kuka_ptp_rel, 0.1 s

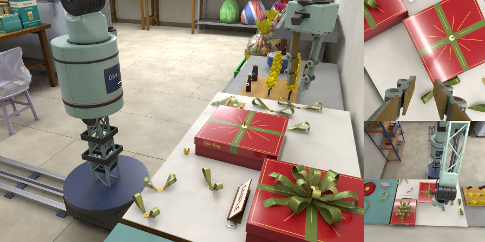R joints 7 49 80 0 51 -61, 936 -110 243, 0 0 -100, -81 59 0, 41. Torso joints 227. Base. Camera 934 -1101 600, -33 81 -48, 93 38 -1

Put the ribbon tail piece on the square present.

PTP_REL {A1 0.01, A2 -0.09, A3 0.12, A4 0.01, A5 -0.07, A6 -0.01}
SET_base({forward -6.8, left 0.0, turn_left 0.00})
